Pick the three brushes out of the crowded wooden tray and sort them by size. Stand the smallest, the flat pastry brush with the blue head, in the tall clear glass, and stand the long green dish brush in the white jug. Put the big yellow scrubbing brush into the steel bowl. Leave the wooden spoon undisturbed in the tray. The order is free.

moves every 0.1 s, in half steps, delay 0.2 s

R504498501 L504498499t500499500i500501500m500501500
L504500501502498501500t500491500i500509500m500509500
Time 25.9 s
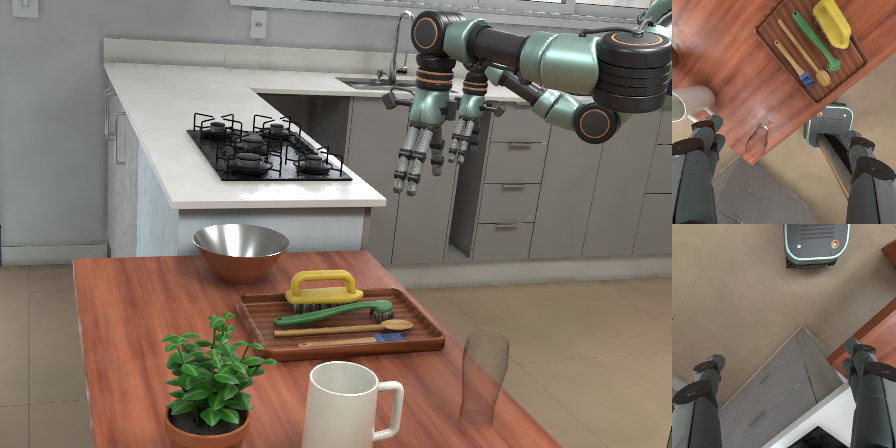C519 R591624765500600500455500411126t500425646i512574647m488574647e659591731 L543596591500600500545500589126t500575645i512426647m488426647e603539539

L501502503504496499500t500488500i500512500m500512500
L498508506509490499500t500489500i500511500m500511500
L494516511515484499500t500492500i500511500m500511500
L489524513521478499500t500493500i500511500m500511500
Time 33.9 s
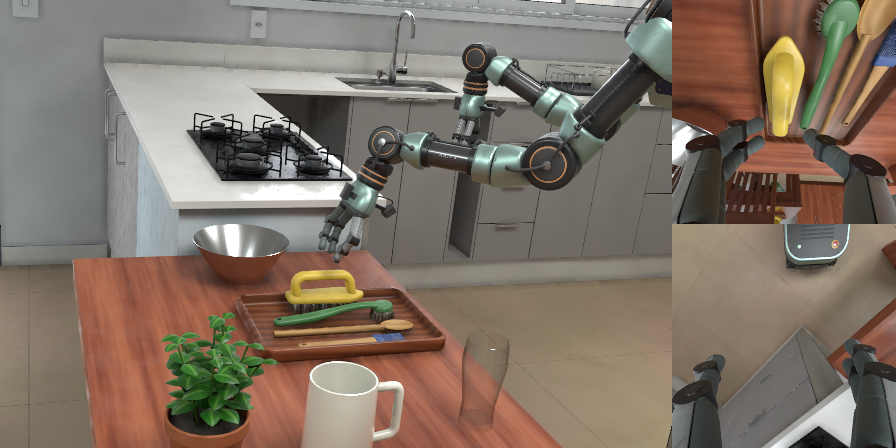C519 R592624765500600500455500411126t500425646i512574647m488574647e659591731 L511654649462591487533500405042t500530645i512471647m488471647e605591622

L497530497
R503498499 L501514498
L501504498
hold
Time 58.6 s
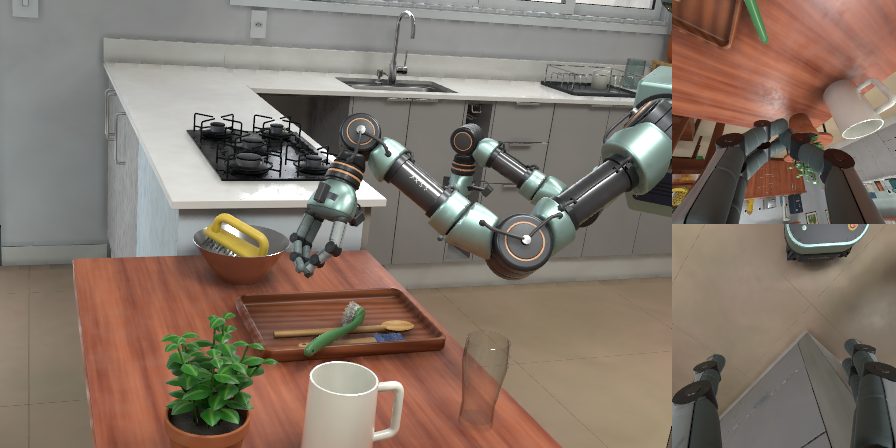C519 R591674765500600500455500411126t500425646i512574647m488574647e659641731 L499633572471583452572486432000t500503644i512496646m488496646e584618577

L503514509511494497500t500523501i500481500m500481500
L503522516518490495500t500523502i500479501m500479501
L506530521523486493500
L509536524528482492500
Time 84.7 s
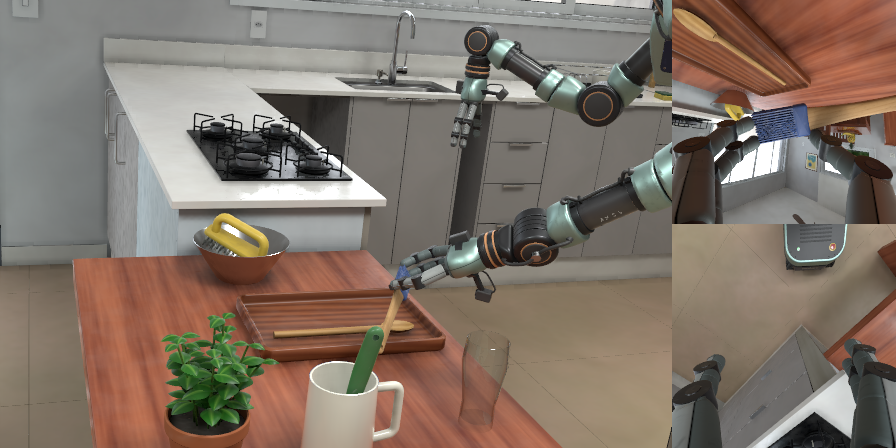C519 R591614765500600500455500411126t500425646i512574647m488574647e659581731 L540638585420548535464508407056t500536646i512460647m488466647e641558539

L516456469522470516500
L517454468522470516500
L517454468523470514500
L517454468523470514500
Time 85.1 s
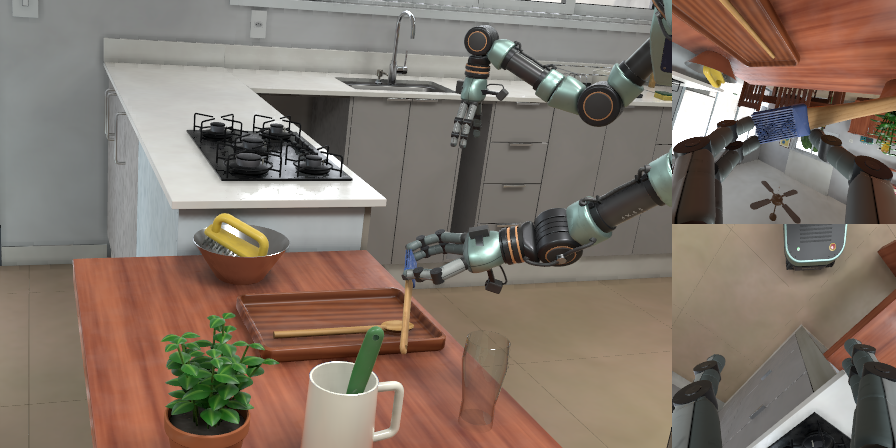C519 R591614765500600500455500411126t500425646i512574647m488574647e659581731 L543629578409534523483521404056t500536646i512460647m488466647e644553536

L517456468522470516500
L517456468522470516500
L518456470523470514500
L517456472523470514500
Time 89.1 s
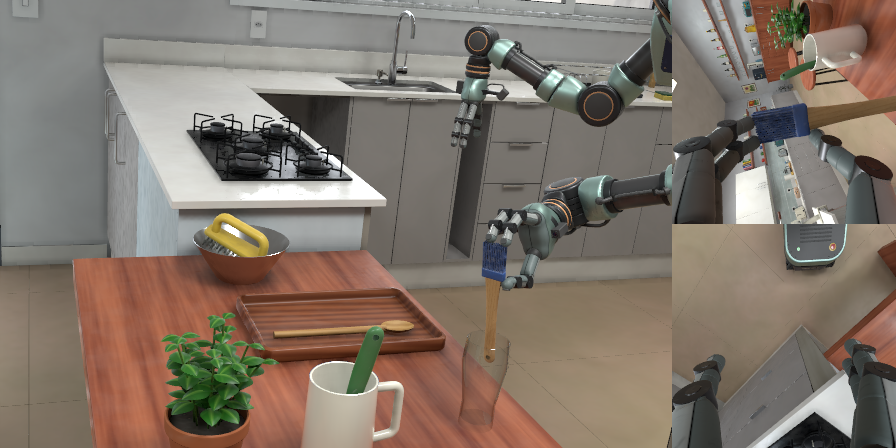C519 R592614765500600500455500411126t500425646i512574647m488574647e659581731 L571615544441519421532595499056t500536646i512460647m488466647e659564546

L502572501
L502554501
L504534501
L504516499
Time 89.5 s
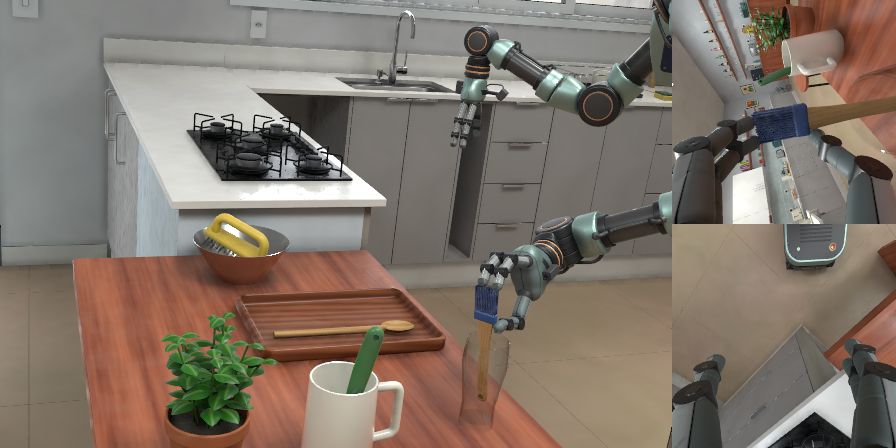C519 R591614765500600500455500411126t500425646i512574647m488574647e659581731 L570632544441519421532595499056t500536646i512460647m488466647e663575559

L503504499
hold
hold
hold
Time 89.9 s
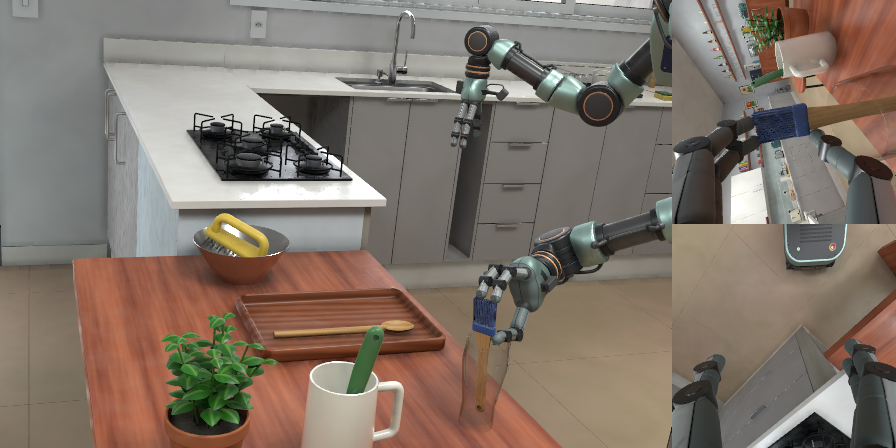C519 R591614765500600500455500411126t500425646i512574647m488574647e659581731 L571636544441519422532595499056t500536646i512460647m488466647e663578562

Lt500495499i500504499m500504499
L504496501t500499500i500500501m500500501
L504494501t500502500i500498500m500498500
L504494501t500503500i500497500m500497500
Lt500504500i500496500m500496500
L504494501t500505500i500496500m500493500
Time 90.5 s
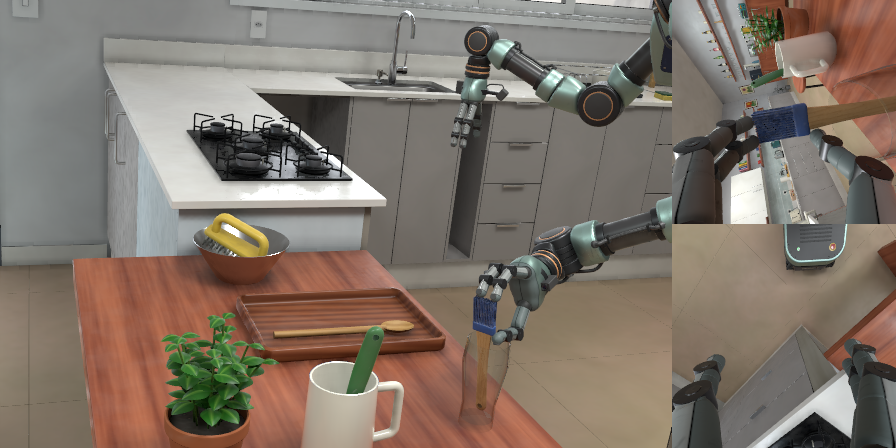C519 R591614765500600500455500411126t500425646i512574647m488574647e659581731 L571635545441519422532595499059t500538646i512459647m488465647e663578562

L506492506i500499500
L511490512i500501500
L519486521
L524478531
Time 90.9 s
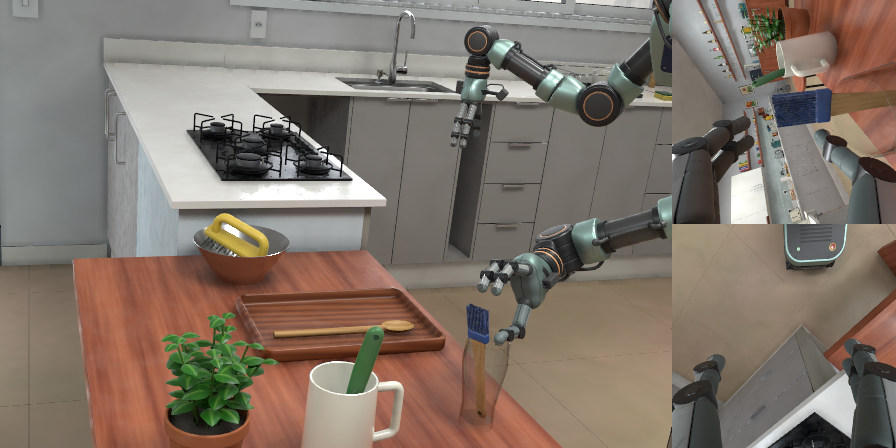C519 R591614765500600500455500411126t500425646i512574647m488574647e659581731 L571634545441519422532595499069t500543646i512456647m488458647e664577561

L531470540
L538462546
L540452551
L542444553
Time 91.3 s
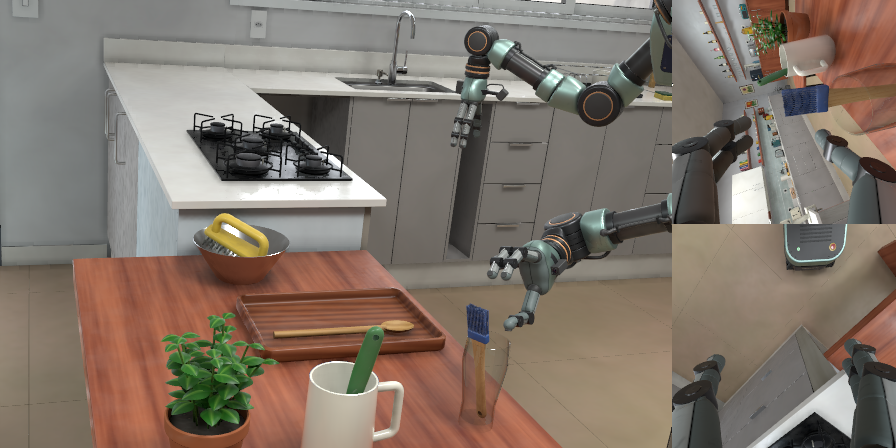C519 R591614765500600500455500411126t500425646i512574647m488574647e659581731 L576630552441519422532595499069t500543646i512457647m488458647e669577564

L542436553
L544430554
L541434549
L535444543
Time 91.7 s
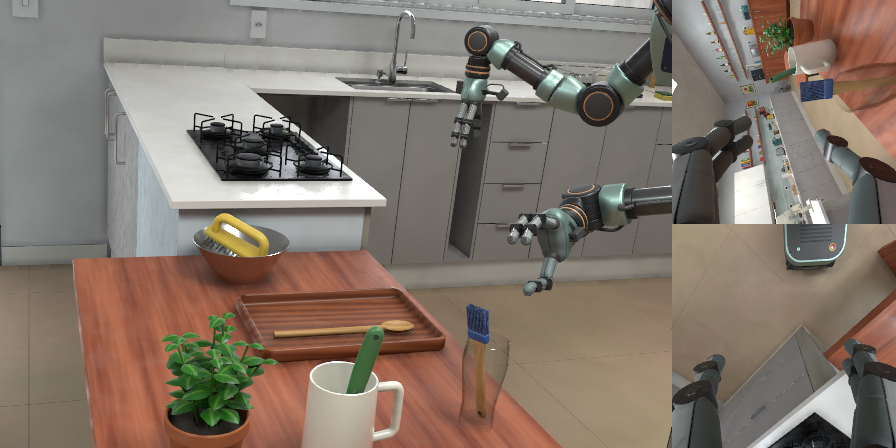C519 R592614765500600500455500411126t500425646i512574647m488574647e659581731 L585618563441520422532595500069t500543646i512457647m488458647e681576571

L524460529
L513476517
L506488506
hold
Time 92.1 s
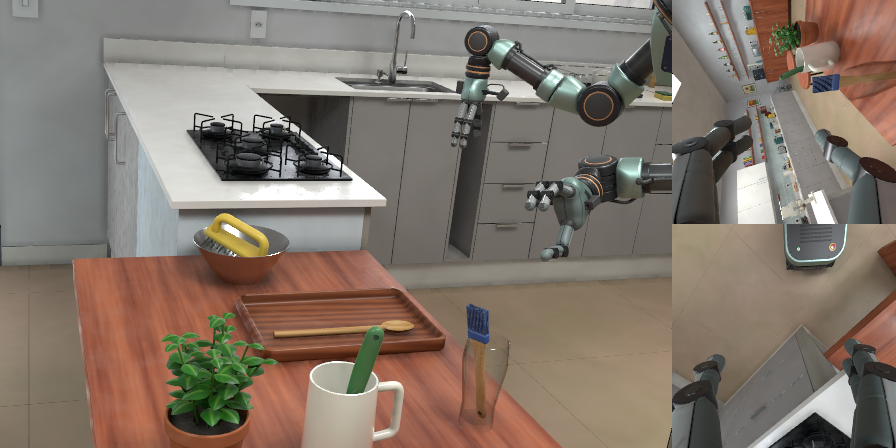C519 R592614766500600500455500411126t500425646i512574647m488574647e659581731 L591608571441519421532595499069t500543646i512457647m488458647e693573584

hold
hold
hold
hold
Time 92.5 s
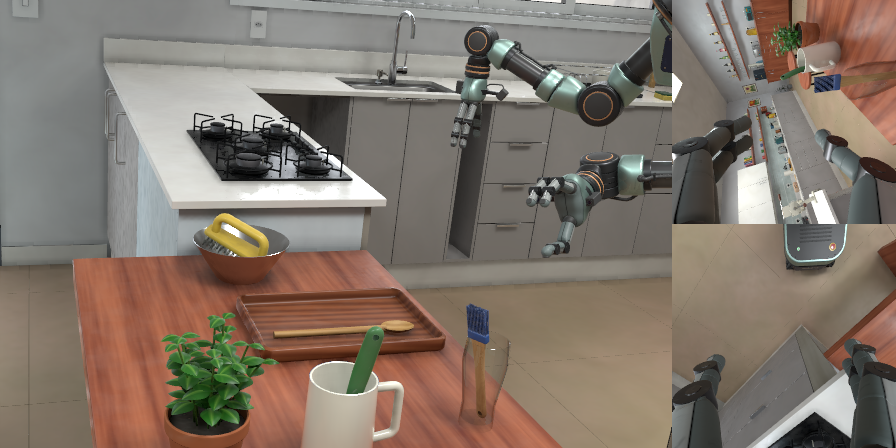C519 R591614765500600500455500411126t500425646i512574647m488574647e659581731 L591607572441519422532595499069t500543646i512457647m488458647e695572586

hold
hold
hold
hold
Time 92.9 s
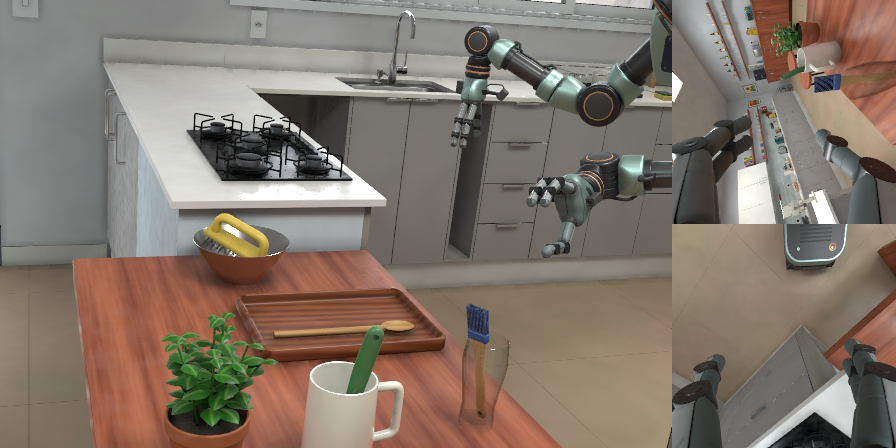C519 R592614765500600500455500411126t500425646i512574647m488574647e659581731 L591607572441519422532595499069t500543646i512457647m488458647e695572586

hold
L503500499
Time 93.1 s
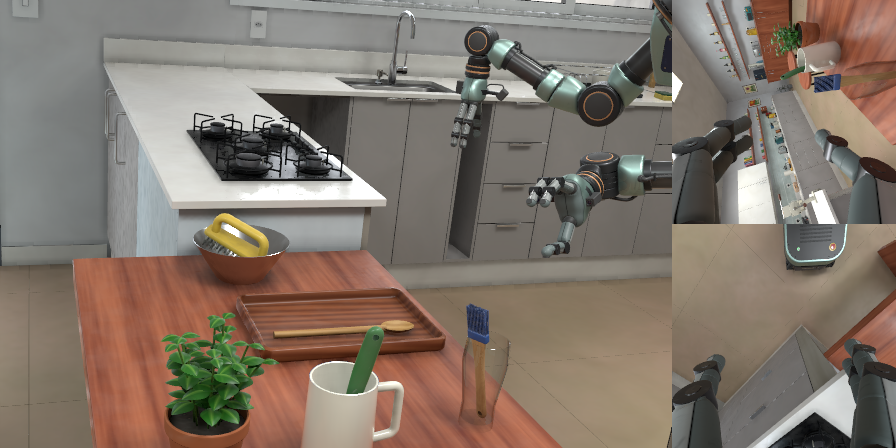C519 R592614765500600500455500411126t500425646i512574647m488574647e659581731 L591607572441519422532595499069t500543646i512457647m488458647e695572586

done
